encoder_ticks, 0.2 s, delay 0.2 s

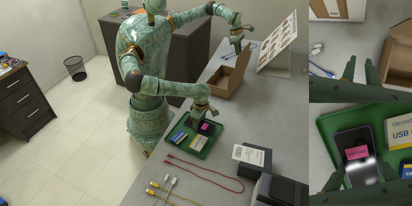R joints 126 54 -124 92 -103 87 14, 561 -351 17, -1 1 -100, -12 -99 -1, 71. L joints 120 42 -95 95 121 -99 75, 612 212 129, 26 -4 -97, -15 -99 0, 22. Torso joints 191. Base. Camera 782 -1042 814, -42 62 -66, 87 48 -11
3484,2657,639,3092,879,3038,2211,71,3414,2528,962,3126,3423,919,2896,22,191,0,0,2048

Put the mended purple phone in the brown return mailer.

3564,2590,674,3163,903,3117,2034,62,3414,2529,962,3126,3423,919,2896,22,191,0,0,2048
